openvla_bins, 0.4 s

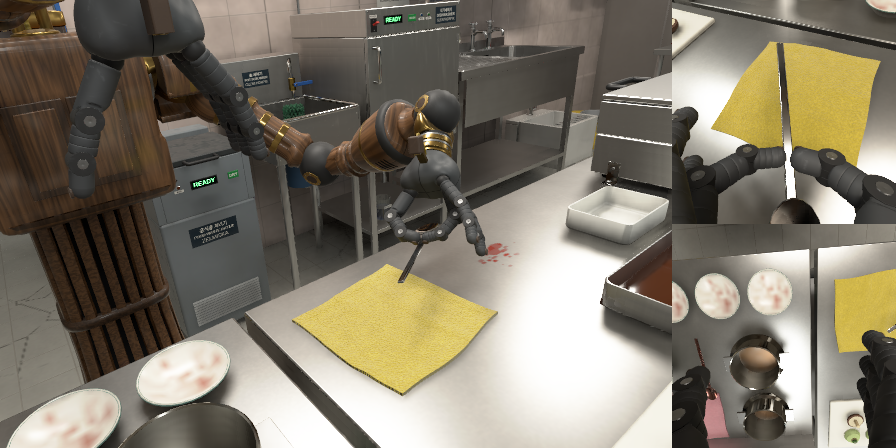R -145 -59 408, 8 90 42, 80 -31 51, 126, tips 0 -75 145, 23 74 147, 0 74 147, -23 74 147. L 128 27 680, -18 91 -38, -86 5 51, 2, tips 0 14 130, 23 -79 144, 0 -6 131, -23 -80 144. Camera 389, -8 -90 -42

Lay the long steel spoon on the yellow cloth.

128 128 128 128 128 128 255 128 128 128 128 128 128 128 128 128 128 128 128 98 146 122 129 178 147 0 128 127 127 128 129 129 128 129 128 128 130 129
